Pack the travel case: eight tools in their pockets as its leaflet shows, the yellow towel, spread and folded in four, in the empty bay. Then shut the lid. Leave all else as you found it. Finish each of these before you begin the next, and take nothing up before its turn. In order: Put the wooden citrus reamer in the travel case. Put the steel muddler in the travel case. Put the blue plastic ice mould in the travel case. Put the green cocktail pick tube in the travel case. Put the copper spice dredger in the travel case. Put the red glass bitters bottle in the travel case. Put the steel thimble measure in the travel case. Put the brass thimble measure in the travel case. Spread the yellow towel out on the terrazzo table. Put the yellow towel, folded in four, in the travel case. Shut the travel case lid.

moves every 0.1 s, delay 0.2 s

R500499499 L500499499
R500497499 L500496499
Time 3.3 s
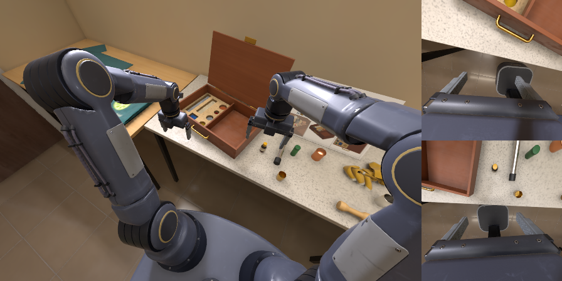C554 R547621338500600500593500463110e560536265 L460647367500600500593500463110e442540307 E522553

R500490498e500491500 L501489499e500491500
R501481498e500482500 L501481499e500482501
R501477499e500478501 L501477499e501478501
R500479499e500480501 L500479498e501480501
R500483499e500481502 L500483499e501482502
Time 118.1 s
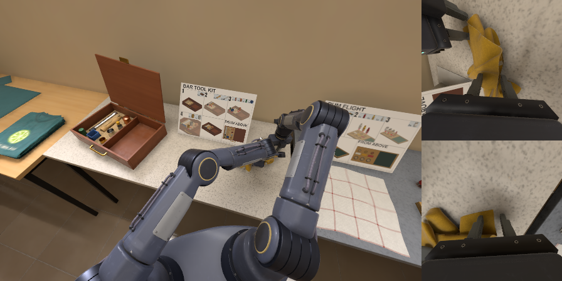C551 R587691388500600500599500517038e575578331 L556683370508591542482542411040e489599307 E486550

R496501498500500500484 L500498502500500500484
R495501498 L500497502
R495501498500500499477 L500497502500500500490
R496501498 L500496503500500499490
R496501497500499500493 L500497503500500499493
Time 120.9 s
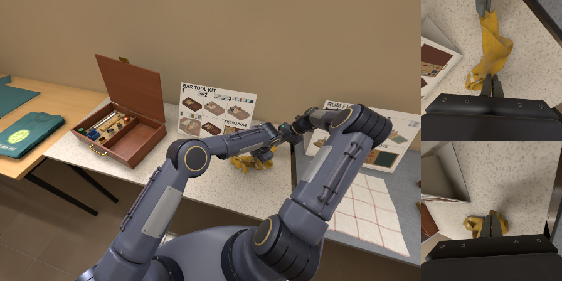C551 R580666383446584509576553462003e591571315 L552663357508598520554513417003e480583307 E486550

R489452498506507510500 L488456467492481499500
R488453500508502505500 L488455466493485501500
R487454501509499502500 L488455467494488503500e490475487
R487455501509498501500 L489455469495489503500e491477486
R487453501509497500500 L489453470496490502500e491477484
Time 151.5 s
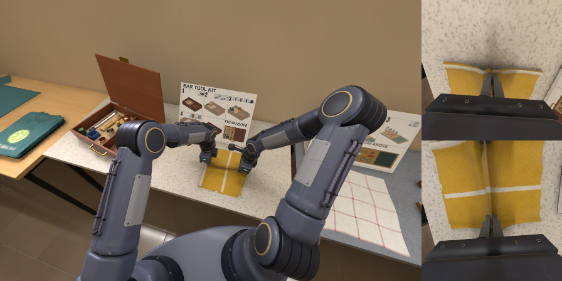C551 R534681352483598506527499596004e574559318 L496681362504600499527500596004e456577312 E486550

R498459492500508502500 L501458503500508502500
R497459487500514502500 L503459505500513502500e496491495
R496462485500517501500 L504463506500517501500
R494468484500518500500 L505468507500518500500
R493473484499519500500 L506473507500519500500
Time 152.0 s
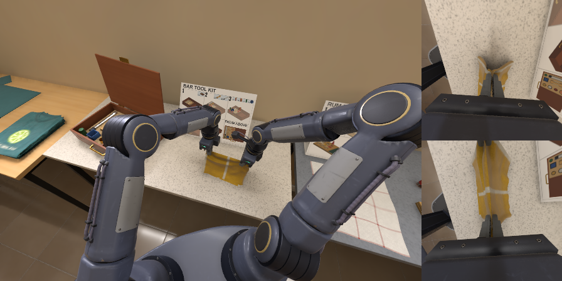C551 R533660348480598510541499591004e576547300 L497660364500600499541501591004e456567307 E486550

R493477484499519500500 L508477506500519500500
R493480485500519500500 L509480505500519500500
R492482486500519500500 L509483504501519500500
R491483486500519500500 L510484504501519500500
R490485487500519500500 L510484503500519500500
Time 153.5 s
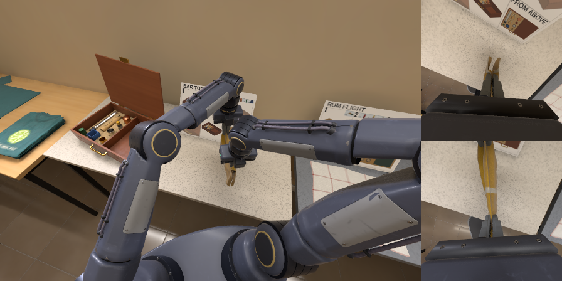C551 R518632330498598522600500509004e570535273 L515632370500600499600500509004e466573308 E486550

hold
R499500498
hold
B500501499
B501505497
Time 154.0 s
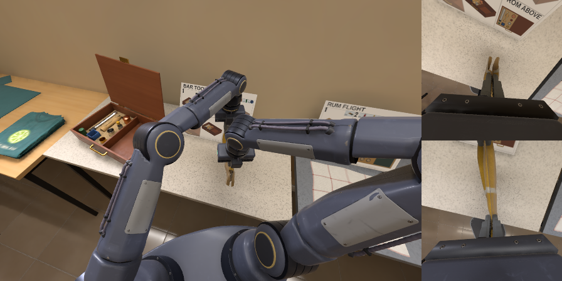C551 R517632330500598522600500504004e569535273 L516632369499600499600501504004e468574308 E486550

B503513493
B505521489
B507528485
B510535481
B511541477
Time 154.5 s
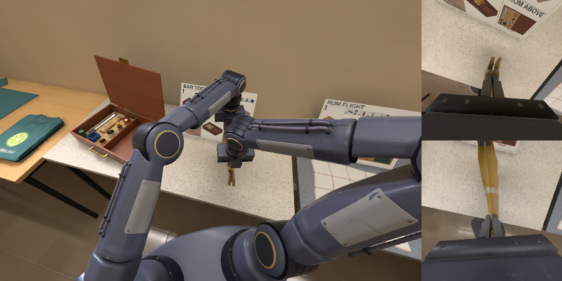C551 R517632330500598522600500504004e569535274 L515632369499600499600501504004e467573308 E486550

B512547474
B514554471
R498499498 B516558468
B517561466
B518564464
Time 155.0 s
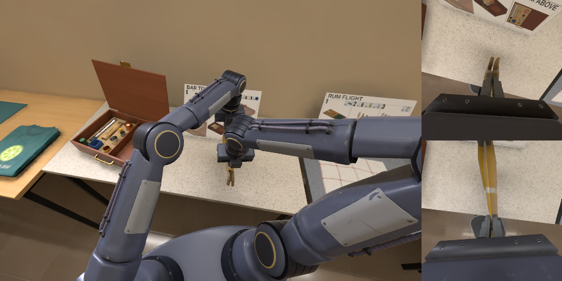C551 R517631330500597522600500504004e572535275 L515632370499600499600501504004e470573308 E486550

B519567463
B520570462
B519569462
B519568462
B519567463
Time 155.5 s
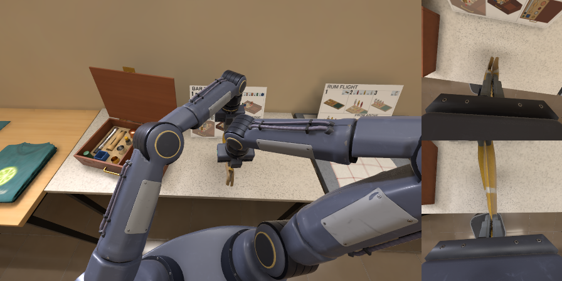C551 R517631330500598522600499504004e570535274 L516632370500600499600501504004e468574308 E486550

B518566464
B518564465
B517559467
B515555469
B514551472
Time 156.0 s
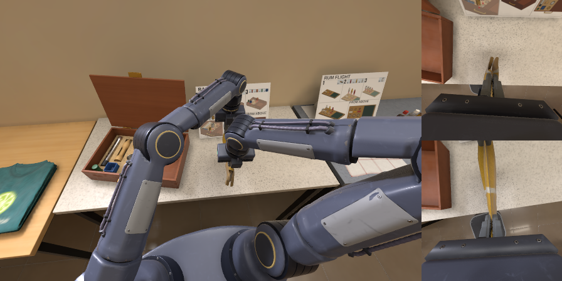C551 R517631330500598522600499504004e573535275 L516631370500600499600500504004e471574308 E486550

B512545475
B510540478
B508532482
B507526486
B505518490
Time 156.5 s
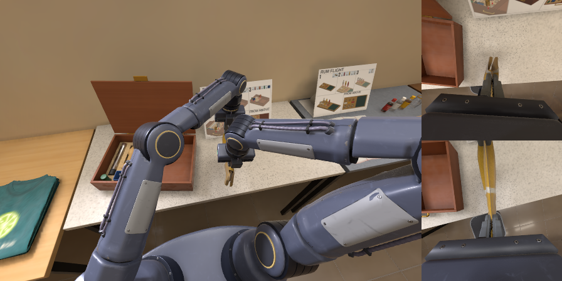C551 R518632330500598522600499504004e572535274 L516632370500600499600500504004e470574308 E486550

B503511494
hold
hold
hold
hold
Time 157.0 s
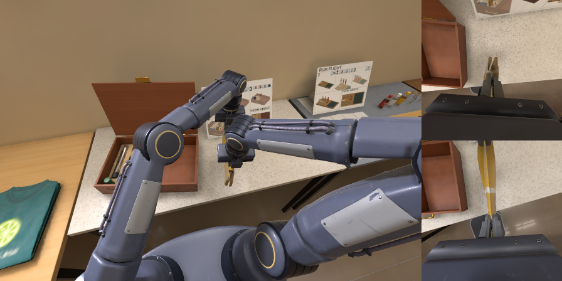C551 R517632330500598522600499504004e570535273 L516632369500600499600501504004e469573308 E486550

hold
L499499499
hold
hold
hold
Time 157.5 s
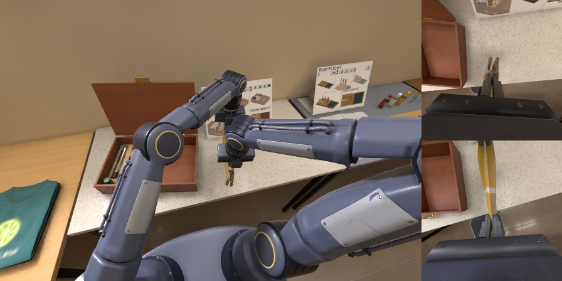C551 R517632330500598522600500504004e569535273 L516632369499600499600501504004e468573308 E486550

hold
R489499502 L488499502
R477499506 L477499506
R464500510 L464500510
R456500512 L456500513
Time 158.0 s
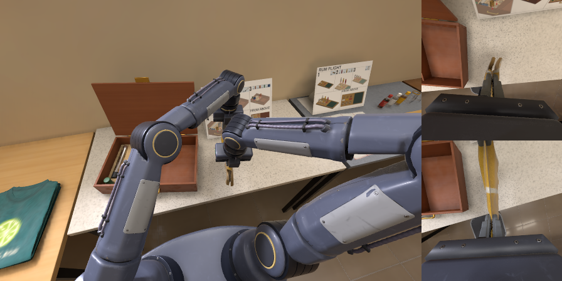C551 R513632332500598522600499504004e568536279 L511632371499600499600501504004e465572308 E486550

R450499513 L450499514
R447499514 L448499515
R446500515 L447499516
R447501515 L448501515501501500500
R450504514 L450504515
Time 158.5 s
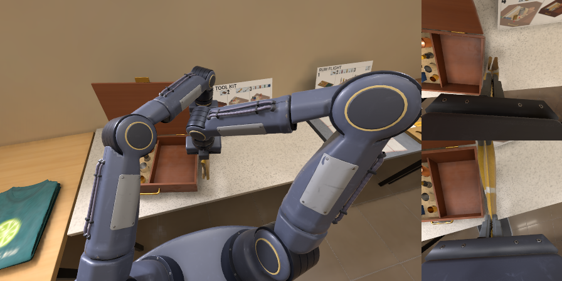C551 R487632339500598522600499504004e553541302 L486632379500600499600500504004e450570309 E486550

R455510513 L455510514e476512507
R473523510500501501500 L474523511
R493534505 L494534506
R508536501e496511514 L509537502501500500500
R513535499e500511513 L512536500
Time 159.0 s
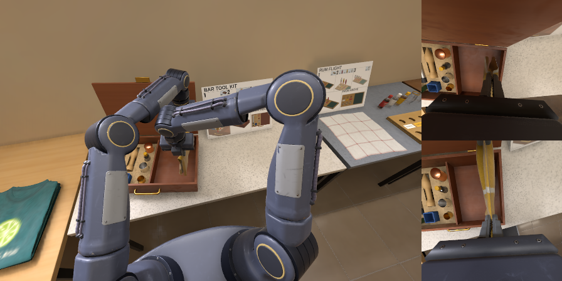C551 R470640345500598521600499503004e539547313 L468639385500600499600500503004e441574311 E486550

R509532499 L508532500
R503531498 L502530499
R493527498 L492526499
R485526498 L485525498
R479524498 L478523499
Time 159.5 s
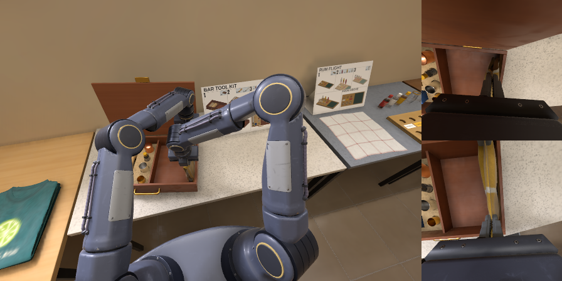C551 R471659346500598522600500503004e532554321 L470659385500600500600500503004e440581315 E486550

R476523498 L476523499
R476522498 L475522499
R476522498 L476521498
R475523498 L475522498
R475522498 L475522499
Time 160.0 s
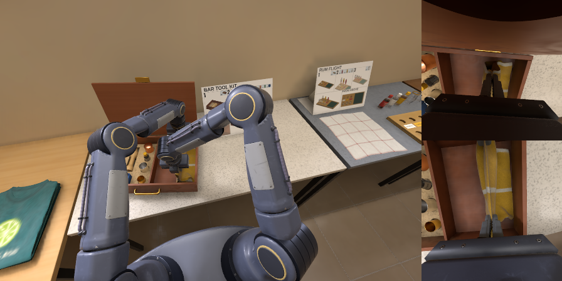C551 R460671345500598522600499503004e521561325 L459671385500600500600500503004e435584316 E486550

R475522498e477523506 L476522499
R477521498e478524505 L477521499
R479519498e480522503 L478519499
R482515498500499501510 L482515499500500500511
R488508498 L489507499
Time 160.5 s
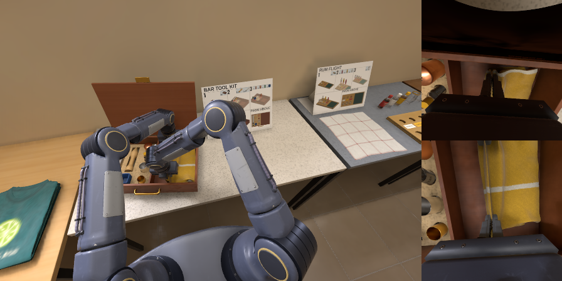C551 R446684345500598522600499503004e505575327 L445684384500600500600500503004e426591316 E486550

R493501499500500501515 L493501499501500500516
R492495499 L493496499
R490491499 L491492499
R489485499500500500500 L489485499e491497497
R492479500 L491478498
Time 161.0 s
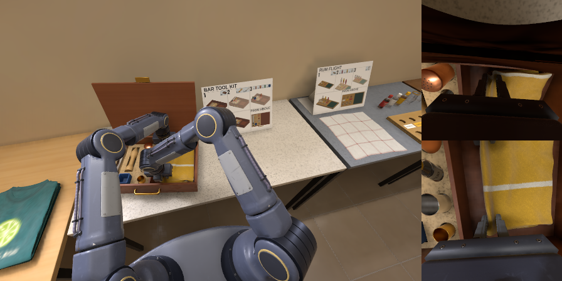C551 R441685344499598522600500503019e502578327 L440685385500600501600500503020e423591316 E486550

R502469500 L495468498
R513462500 L500461499
R523463500 L503463499
R528469500 L503469499
R525477500e526484500 L503477499
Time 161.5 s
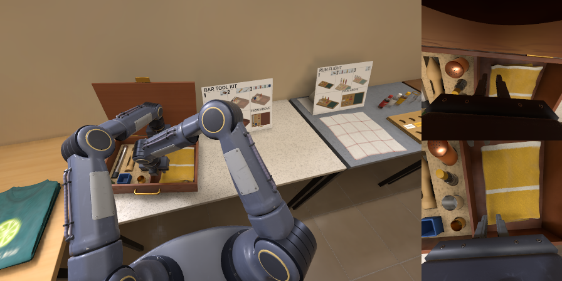C551 R442671345499598522600500504019e505571325 L437670384500600501600500503020e420584313 E486550

R518483500 L502483500
R510491500 L501490500
R504497499
R501499499
hold
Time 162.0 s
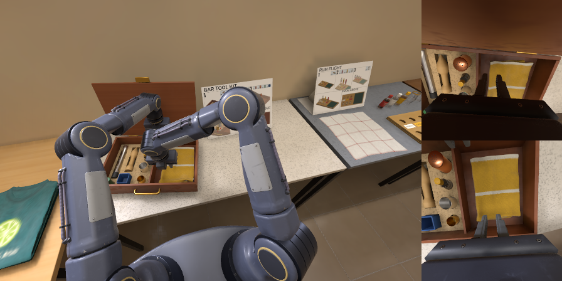C551 R451661345499598522600500504019e517562324 L437661384500600500600500503020e421579311 E486550

hold
hold
R501500499
L502499499
hold
R501500499
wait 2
R511495497500499500500 L499489502504500500509
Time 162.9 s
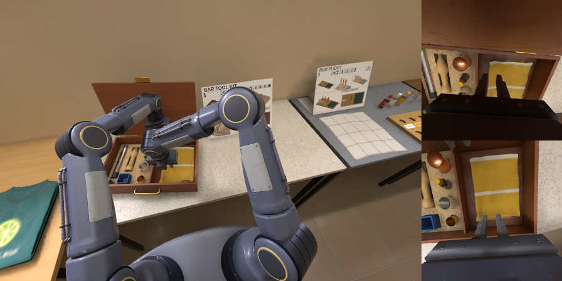C551 R451662345499598522600500503019e517562324 L438661384500600500600500503020e421579311 E486550

R524490494499497500500 L496477506509500500525
R537485491498494500500 L494464509515500501500
R547481489497493500500 L492454512520500501540
R554478487497492500500 L491445515523500501500
R558477486497491499500e557480482 L490440516525500501527e488469469
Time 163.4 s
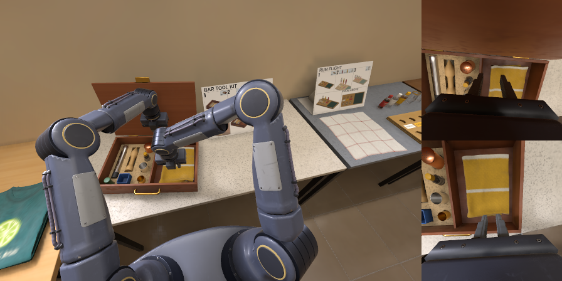C551 R463657342498598520600500510019e526557322 L435650388499599517600500503045e419572306 E486550

R559477486496491499500 L490439517525500500500
R560476487496492499500 L489437517526500500511
R559476487496492499500 L489438516526500501500
R560476486496491498500 L489437515525500501500
R559477486496491498500 L491442513523500501500
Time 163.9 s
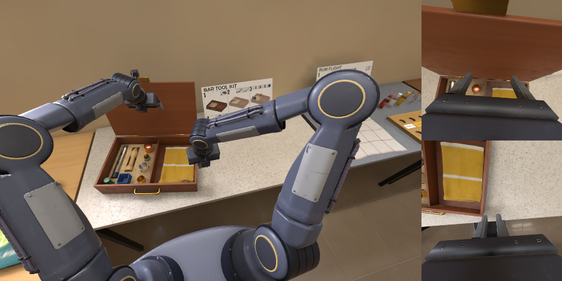C551 R497643335496599513596500527019e561543304 L429614398498577564600500503089e413552286 E486550

R559477486497491498500 L491449512521500500500
R559476486497491498500 L493461509516500500500
R561475486496491498500 L495471506512500500500
R560476486496491498500 L498484502
R559476487497491498500
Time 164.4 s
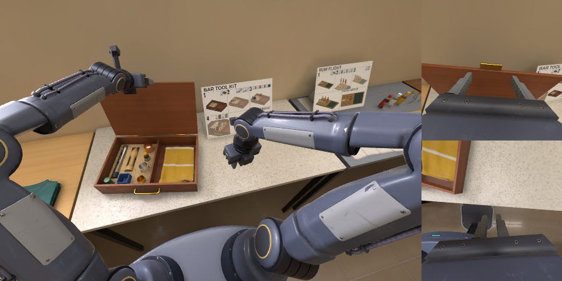C551 R529631329497600506591500542019e570535269 L424590405497552585600500503089e414547278 E486550

R556477487497492498500
R549480488497493498500
R541483491497494498500
R528488494498496499500
R515494496499498499500
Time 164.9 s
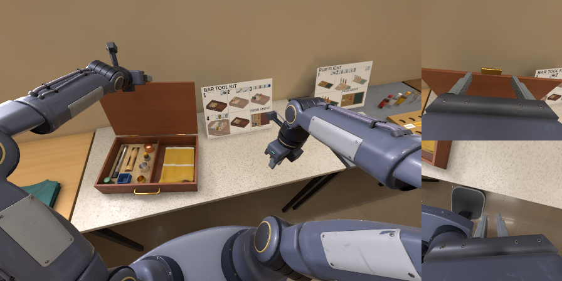C551 R555621323499600501584500554019e564534250 L424589405497551586600500503089e414546278 E486550

R505497498
R501499499
hold
L500499500
L500503505
L499507511
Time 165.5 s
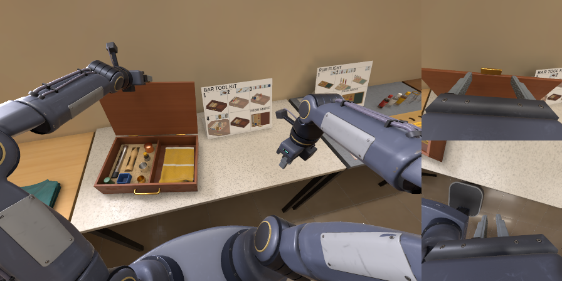C551 R560619322500600500583500556019e563534248 L424589405497551586600500503089e414547278 E486550

L499510517501500501500
L499510519
L500509516
L499507512
L500503506
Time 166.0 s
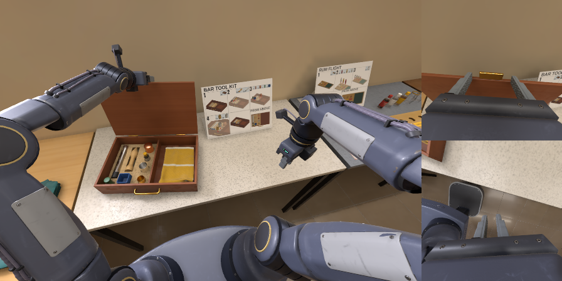C551 R560619322500600500583500556019e563534248 L424593412497550586600501503089e415551285 E486550

L500500501
L500499499
L500499499500500500463
hold
hold
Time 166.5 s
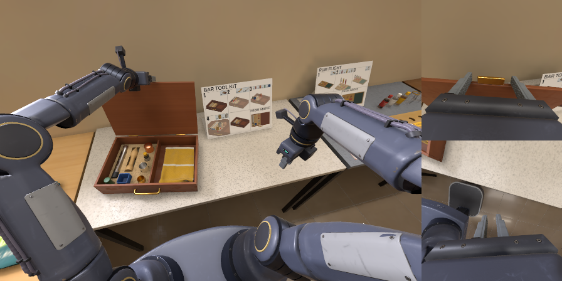C551 R560619322500600500583500556019e563534248 L424595416497550586600500503089e415553288 E486550

hold
hold
hold
L501499496
L501498487497500500500
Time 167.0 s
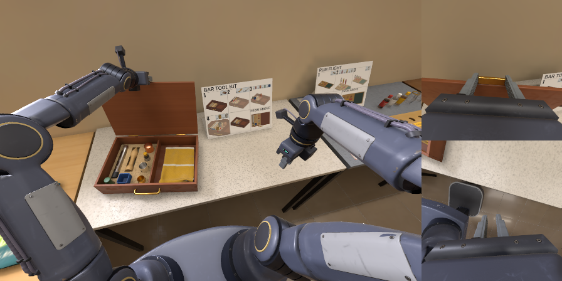C551 R560619322500600500583500556019e563534248 L424595416497550586600500503060e415553288 E486550

L502497474494500499500
L502497460491501500500e490486474
L502499449489500500500e490483467
L502503444487500500500
L502506442486500500500
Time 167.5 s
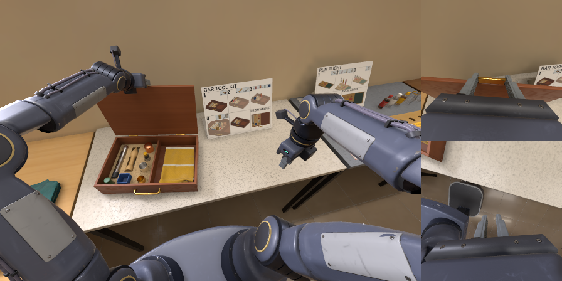C551 R560619322500600500583500556019e563534248 L424594401497559581600500503060e412547277 E486550

L502511443486500500500
L503515444486501499500
L502519445486500500500
L502523446486499500500
L502526449486500500500
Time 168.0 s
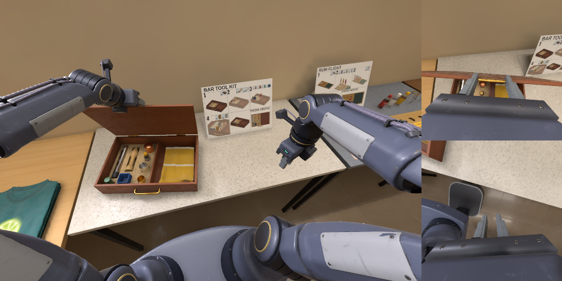C551 R560619322500600500583500556019e563534248 L425600373498575566600500503060e411541261 E486550

L502529451486501500500
L502533454486500500500
L502537455486500500500
L501540459486500500500
L501542462486500500500
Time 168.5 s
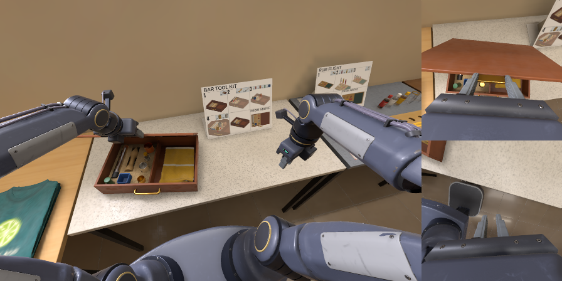C551 R560619322500600500583500556019e563534248 L426619345499590544600500503060e412537248 E486550

L501546466486500499500
L501549469486500500500
L501550474486500500500
L501551478486500500500
L501548483487500499500e489517537
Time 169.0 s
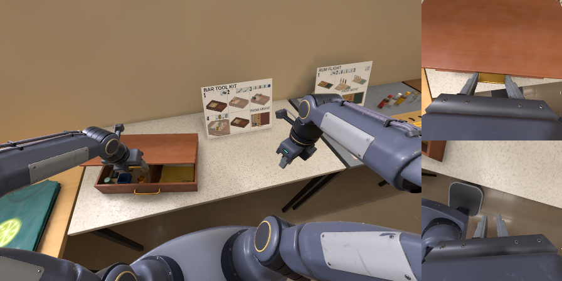C551 R560619322500600500583500556019e563534249 L427641330499597524600500503060e410539253 E486550

L501542487489500500500e490519536
L501533491491500500500e493517530
L500526493492500500500e497514526
L501522494493500500500e498513522
L500519495494500500500
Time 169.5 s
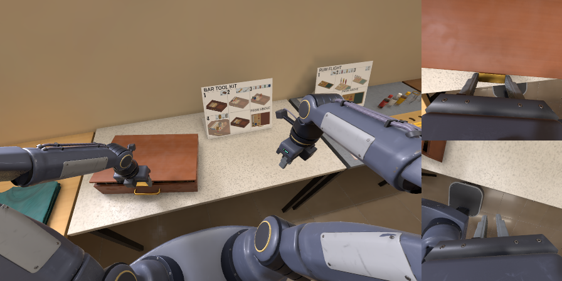C551 R560619322500600500583500556019e563534248 L427665323500600505600500503060e406548272 E486550

L500511495
L500503496
hold
hold
L501502496499500499520
hold
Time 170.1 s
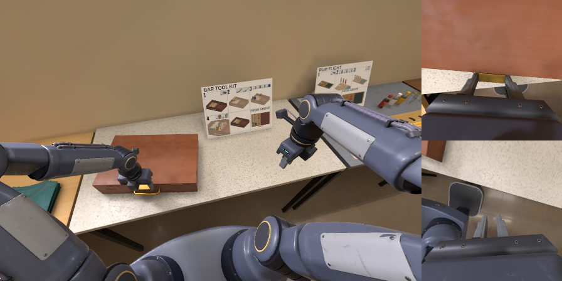C551 R560619322500600500583500556019e563534248 L427670323499600501600501503060e405551277 E486550

hold
hold
L500501499
hold
L500497501
L500489500
